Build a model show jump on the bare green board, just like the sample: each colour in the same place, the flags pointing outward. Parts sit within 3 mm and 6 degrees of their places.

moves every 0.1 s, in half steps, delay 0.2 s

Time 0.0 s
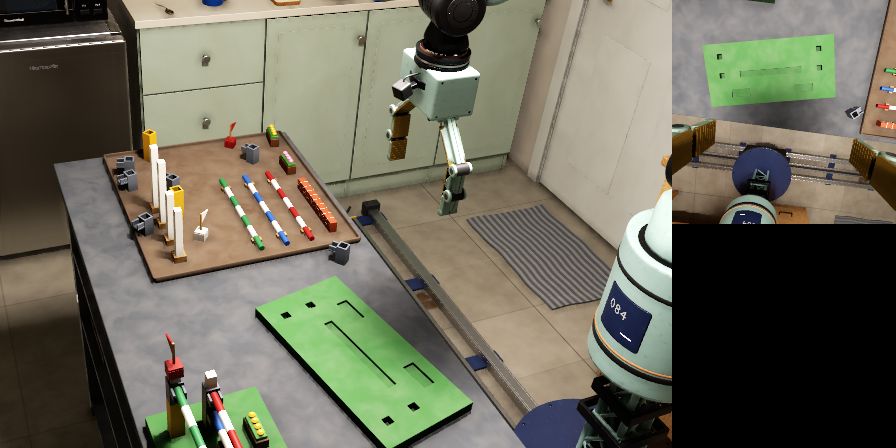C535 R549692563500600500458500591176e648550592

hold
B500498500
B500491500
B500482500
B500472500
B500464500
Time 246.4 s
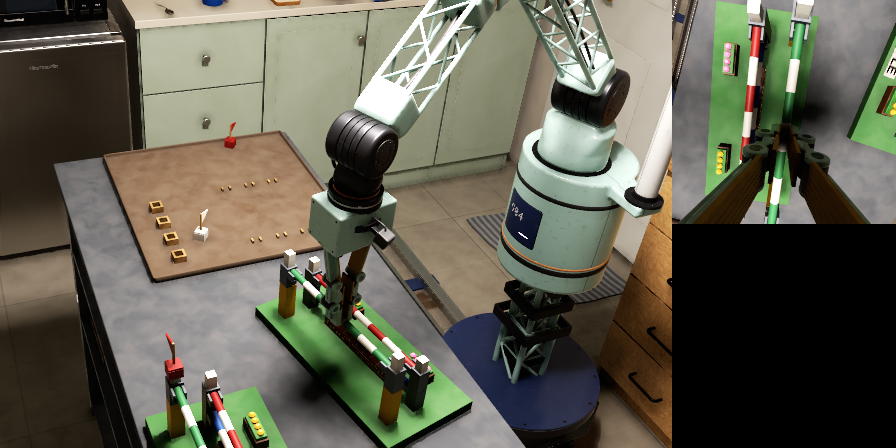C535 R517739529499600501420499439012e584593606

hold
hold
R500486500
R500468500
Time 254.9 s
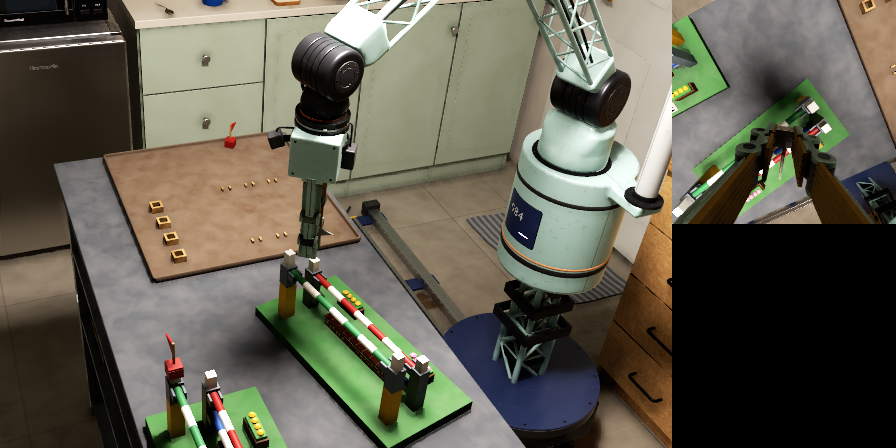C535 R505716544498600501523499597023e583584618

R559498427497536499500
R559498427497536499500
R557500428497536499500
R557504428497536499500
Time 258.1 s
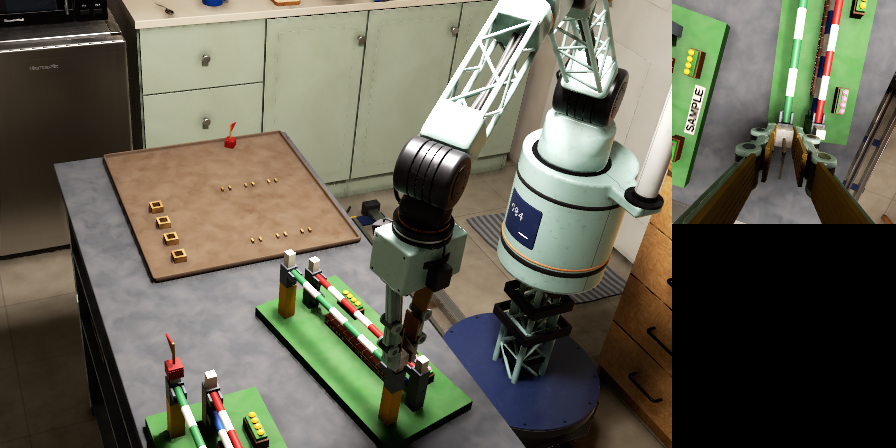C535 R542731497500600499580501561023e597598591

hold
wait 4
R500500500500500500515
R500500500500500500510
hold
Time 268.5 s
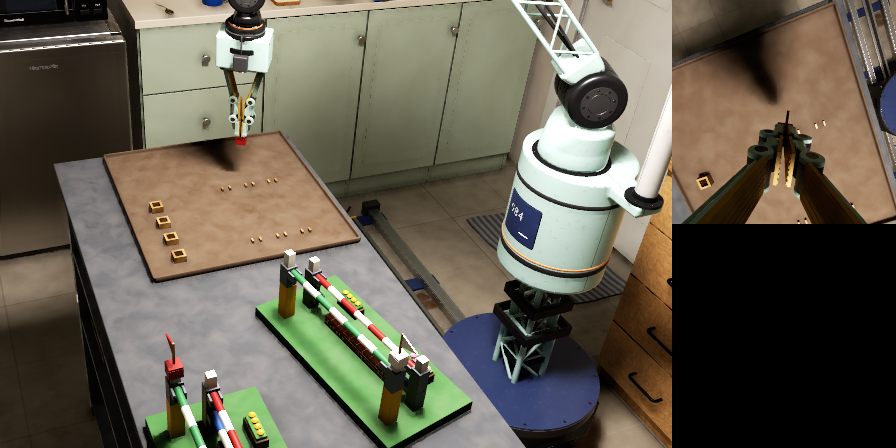C535 R458738685498600501600502495003e553581691

R529474400499484496500
R529474400497482497500
R529474400497482499500
R529474400497482499500
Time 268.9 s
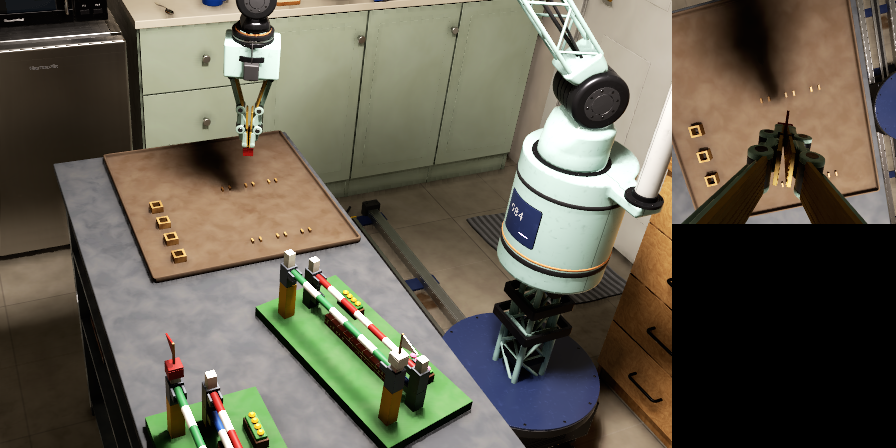C535 R464732663499600502600501508003e559577679

R529476400497482499500
R528476403497482497500
R527476401497484497500
R529476400497484499500
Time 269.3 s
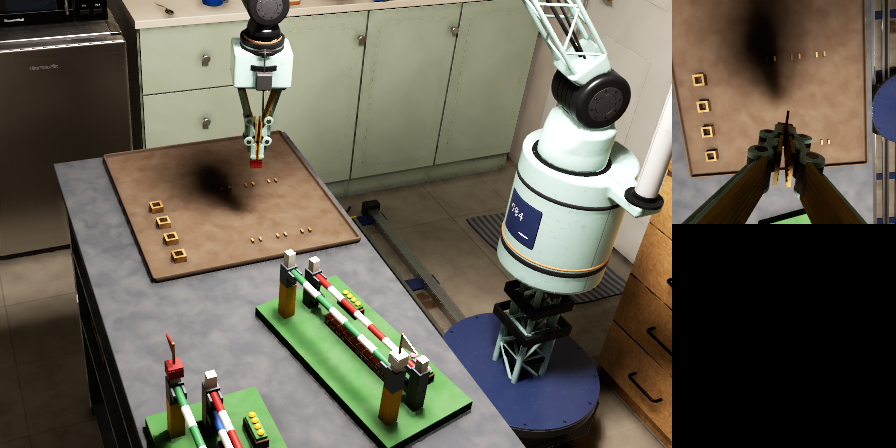C535 R470726641498600501598501522003e565575668

R529476400497482499500
R529478400497482499500
R528480398497482499500
R528480398497482499500
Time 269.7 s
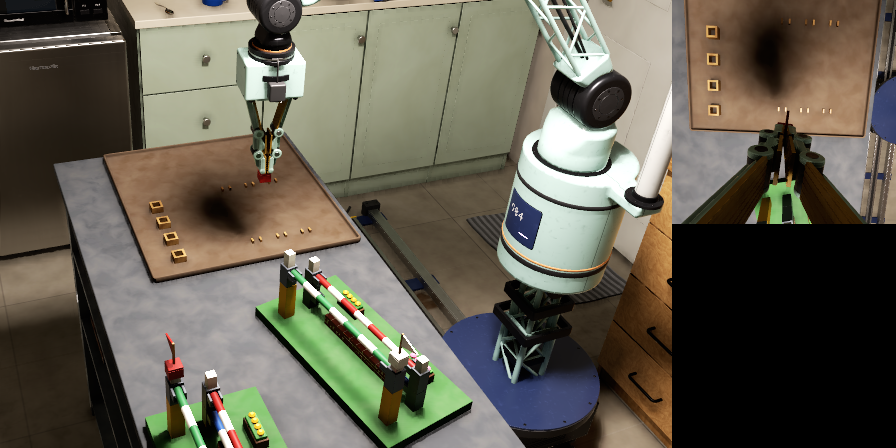C535 R478720616499600501593501537003e571574655

R529480400497484499500
R528480398497484499500
R528484398497482499500
R529488400497482499500
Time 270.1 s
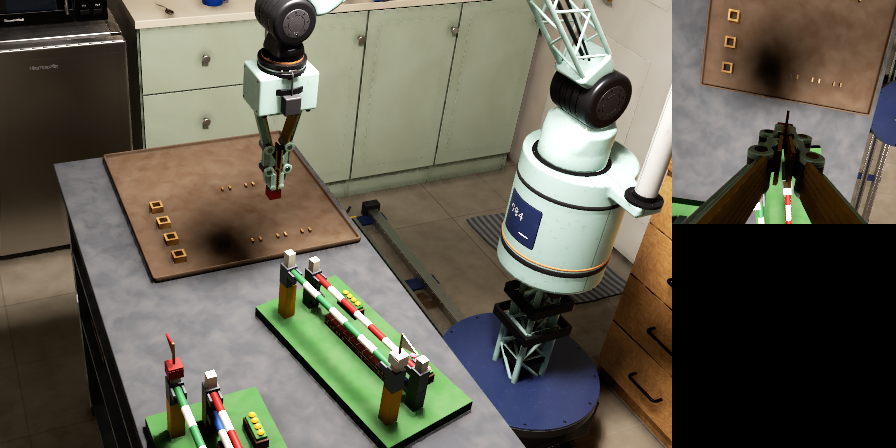C535 R483716596499600501588500547003e574575647

R527492407497486499500
R524494415497490499500
R520502427497494499500
R516510442
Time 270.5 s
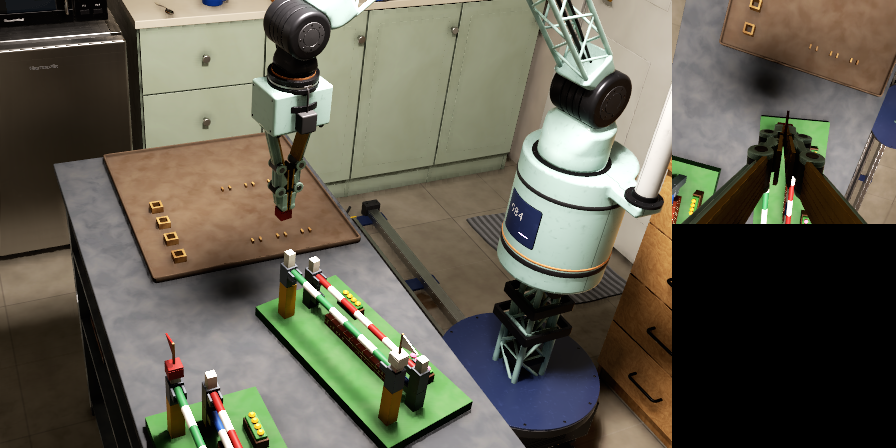C535 R489713574499600502582500558003e576578636

R509518464
R505524481496498500500
R501526493
R502520499498500501500
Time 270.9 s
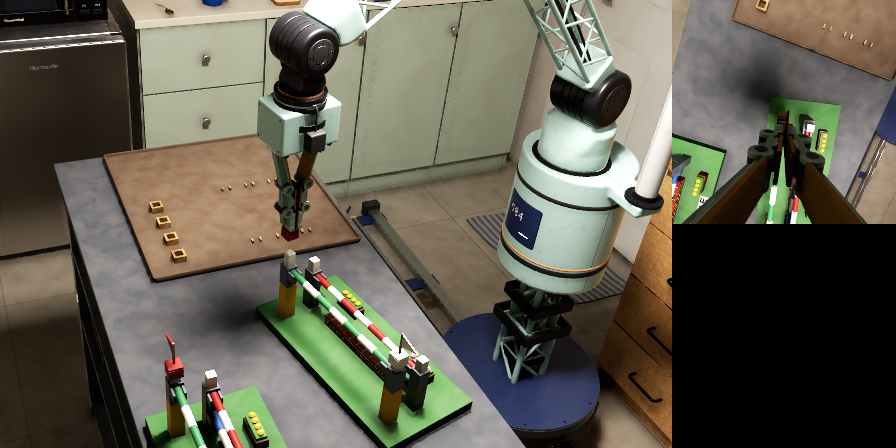C535 R493715561499600502580499560003e577582629

R500510500
R500502500
hold
hold
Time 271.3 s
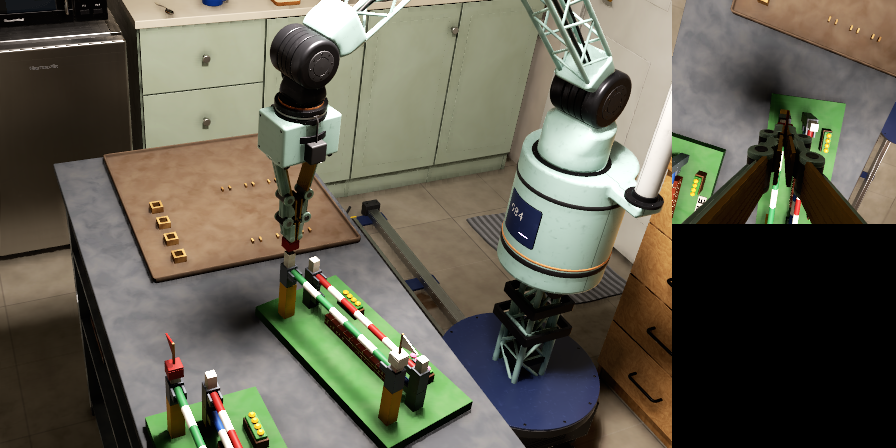C535 R493719560499600500580501560003e576583628

hold
R500504500
R500510500
R500512500
R500510500
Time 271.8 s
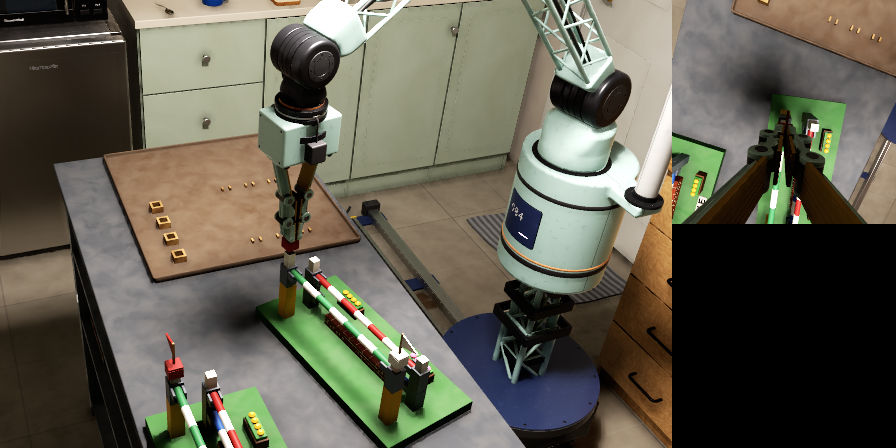C535 R493719560499600500580501560003e576583628

R500510500
R500510500
R500510500
R501508502
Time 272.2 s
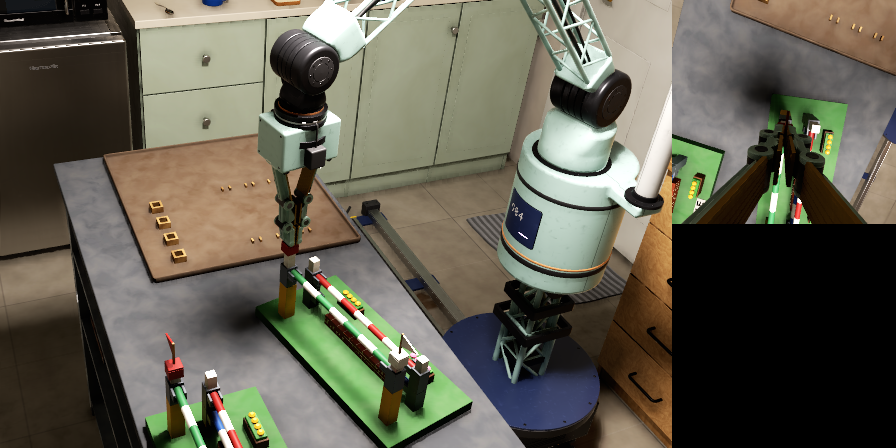C535 R493722560499600500580501560003e575584627

R500510500
R500510500
R500510500
R500510500
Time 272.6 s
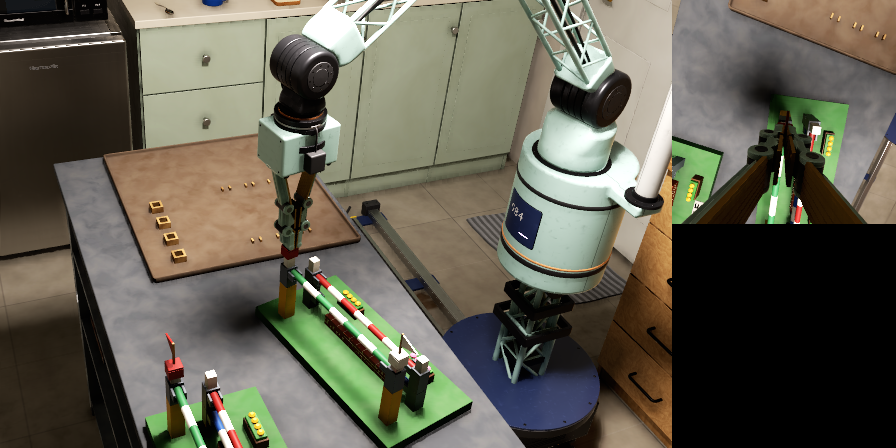C535 R493724561499600500580500560003e575584627

R500510500
R500510500
R500508500
hold
